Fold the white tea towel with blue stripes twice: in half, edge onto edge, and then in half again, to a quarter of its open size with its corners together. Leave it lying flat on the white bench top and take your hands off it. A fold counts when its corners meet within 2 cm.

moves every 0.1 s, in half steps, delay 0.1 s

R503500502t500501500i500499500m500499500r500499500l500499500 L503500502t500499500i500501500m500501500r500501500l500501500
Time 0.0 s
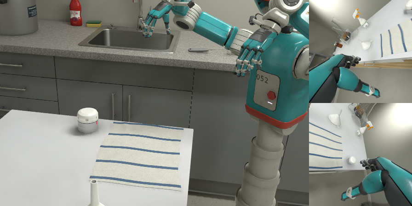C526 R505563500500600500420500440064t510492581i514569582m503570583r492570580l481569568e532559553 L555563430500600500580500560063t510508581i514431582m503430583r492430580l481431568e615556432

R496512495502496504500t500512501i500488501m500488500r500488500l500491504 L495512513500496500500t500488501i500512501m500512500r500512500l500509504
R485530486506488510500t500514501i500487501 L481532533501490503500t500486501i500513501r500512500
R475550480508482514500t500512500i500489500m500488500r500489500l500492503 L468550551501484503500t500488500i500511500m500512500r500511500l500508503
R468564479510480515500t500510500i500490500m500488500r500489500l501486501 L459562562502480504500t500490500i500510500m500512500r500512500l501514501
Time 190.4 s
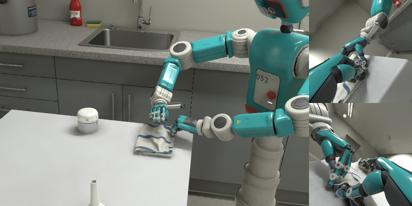C526 R512624468509559420479423440064t510496582i514570582m502570583r492570580l481569568e530595550 L521630472451580533574559468000t508463580i514470582m502470583r491471581l482470572e598595437

R507500492
R507500492t500498499
Rt500499499
Rt500499500
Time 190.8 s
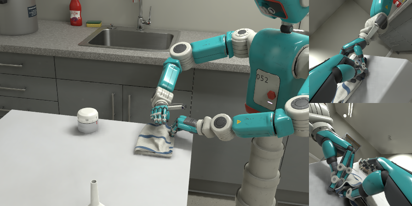C526 R512624467509560420479423440063t510497581i514570582m502570583r492570580l481569568e530595549 L521630472451580533574559468000t508463580i514470582m502470583r491471581l482470572e598595437

hold
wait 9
R505496496
R504492493501500498500
R504490498
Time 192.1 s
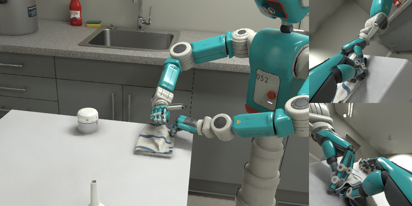C526 R512623466509560420479423440064t510496582i514570582m502570583r492570580l481569568e530595549 L521630472451580533574559468000t508463580i514470582m502470583r491471581l482470572e598595437

R504490505t501500500
R503488511
R502488515t500498500
R502486520
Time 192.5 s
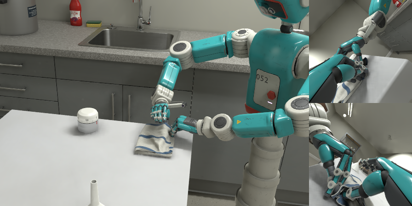C526 R512621468510560420478423440064t511495581i514570582m502570583r492570580l481569568e530593551 L521630472451580533574559468000t508463580i514470582m502470583r491471581l482470572e598595437

R498486522t499498500
R498486520
R497488517
hold
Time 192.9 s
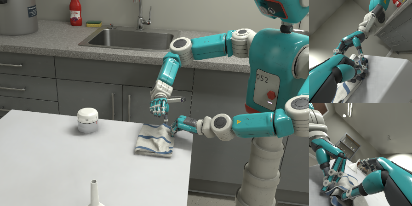C526 R511619471510560420478423440064t510492581i514570582m502570583r492570580l481569568e530592554 L521630472451580533574559468000t508463580i514470582m502470583r491471581l482470572e598595437

R502496504
hold
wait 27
R504498500501500503500t500504501i500496501m500495500r500495500l500496502 L505498499
Rt500505501i500495501 L506496497
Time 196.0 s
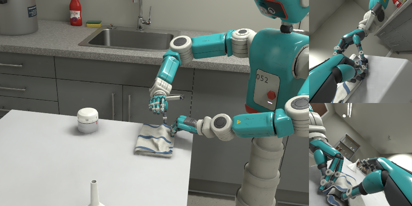C526 R511618473510560420478423440064t510492581i514570582m502570583r492570580l481569568e530591555 L521630472451580533574559468000t508463580i514470582m502470583r491471581l482470572e598595437

R504498500503500502500t500506500i500494500m500495500r500495500l500496502 L506492497
R506500501505502503500t500504500i500495500m500495500r500495500l500495502 L506488494
R508500502504502505500t500504500i500496500m500495500r500495500l500495502 L504488489
R507500504506500506500t500505500i500495500m500495500r500495500l500495501 L503490483
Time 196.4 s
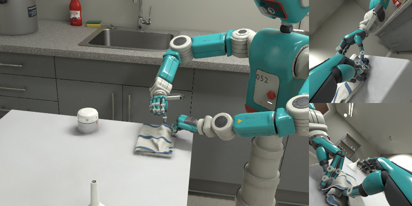C526 R511618473508562422480424438054t510499582i514562583m502563583r492564580l482562571e530590556 L521629471451581533574559468000t508463580i514470582m502471583r492472580l482470572e598593437

R507500504508500507500i500495500m500495500r500495500l500495500 L503496479
R508502502508500507500t500504500i500495500m500495500r500495500 L504498477
R510504503508500507500t500505500i500495500m500495500r500495500l500496500 L504504481t501507502i500498501m501497499r500496500l499497500
R509504505509502508500i500495500m500495500r500495500l500495500 L502506485i500498500
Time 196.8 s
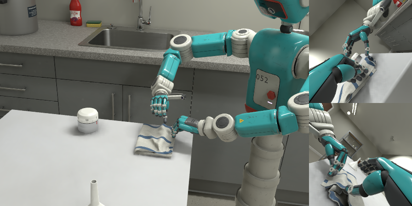C526 R512619474505566425483426435043t510504582i514557583m502557583r492557580l482554572e530590557 L521628466451581533574559468000t508463580i514470582m502471583r492472580l482470572e599591436

R509504505511502509500t500504500i500495500m500495500r500495500l500495500 L502508489t501507502
R507506504511500509500t500504500i500495500m500495500r500495500l500496500 L502506497t500506502i500500499
R510506503509500508500t500504500i500495500m500495500r500495500l500495500 L504506500t500500501i500502499m500502500
R509506505509502508500t500505500i500495500m500495500r500495500l500495500 L504504500
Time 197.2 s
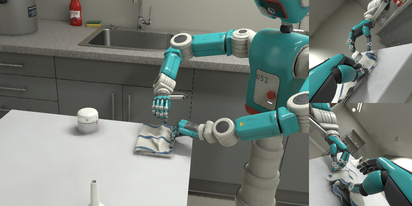C526 R513621475500572431487431429030t510510582i514549583m502550583r492550580l482548572e531589558 L521630464451581533574559468000t509464580i515468582m503468582r492468580l481467572e598592436

R509508505509502508500t500505500i500495500m500495500r500495500l500495500 L504502500t501496499i499506498m501506499r500504500l501503500
R509508505509500508500t500505500i500495500m500495500r500495500l500495500 Lt501490496i498509496m501507498
R508508502509500508500t500505500i500495500m500495500r500495500l500495500 Lt502489495i498509496m501507497
R508508502509500508500t500505500i500494500m500495500r500495500l500494500
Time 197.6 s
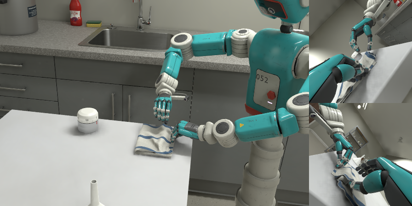C526 R513623476495576436490436424018t510515582i514543583m502543583r492544580l481542572e531589559 L521630464451580533574559468000t509464580i514469582m503469584r492471581l482469572e598592436

R508506502509500505500t500505500i500494500m500495500r500495500l500494500 Li499510495
R508506502507502504500t500505500i500494500m500495500r500495500l500494500 Lt505490495
R506506501506502506500t500505500i500494500m500495500r500495500
R506504501504500505500t500506500i500495499m500495500r500495500l501498500 L504502500
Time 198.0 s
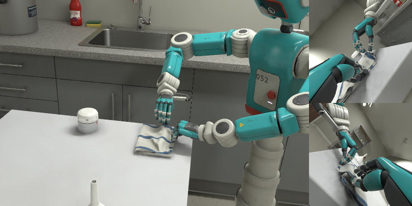C526 R514624477492579440492439421007t510521582i514537583m502538583r492538580l481535572e531589560 L521630464451580533574559468000t508462580i514471581m502470584r492472580l482470572e598592436

R506502501503500502500t500506500i500494499m500495500r500495500l501498500 Li498507497
R506502501502500501500t500506500i500495498m500494500r500495500l501497500
Rt500507500m500495500r500495500
Rt500507499
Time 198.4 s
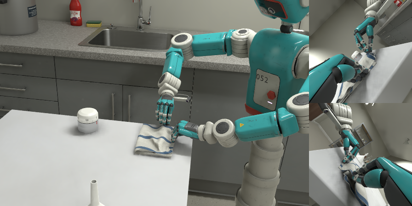C526 R514625477491581442493441420000t509525583i514530582m502531583r492531581l482532573e531589560 L521630464451580533574559468000t508461579i514469582m502470584r492472580l482470572e598592436

Rt501508498
Rt501510498i499497499m501497499
Rt502515495i499494497m501496497
Rt503521491i498490495m501494496
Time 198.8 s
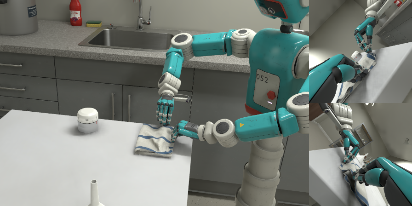C526 R514625477491581442493441420000t509528583i515531582m502530584r492529581l482530572e531589560 L521630464451580533574559468000t508461579i514470582m502470584r492472580l482470572e598592436

R505498499t503523490i497489494m501493496
Ri496490495
Rm500493496
Ri497489494
hold
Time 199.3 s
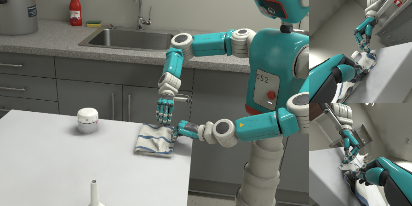C526 R514625477491581442493441420000t510533582i515530582m503529583r492529581l482530572e531589560 L521630464451580533574559468000t508461579i514470582m502470584r492472580l482470572e598592436

hold
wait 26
R506506501501500505500
R507512504502500508500 L503504499498500499500
R507516504503500511500
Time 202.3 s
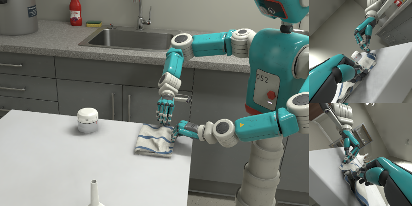C526 R515626477489581442495441419000t509534581i515531582m503529583r492529581l482530572e532591560 L521630464451580533574559467000t508461579i514470582m502470584r492472580l482470572e598592436

R508516502502500513500
R507514500
R506510497
R506506494
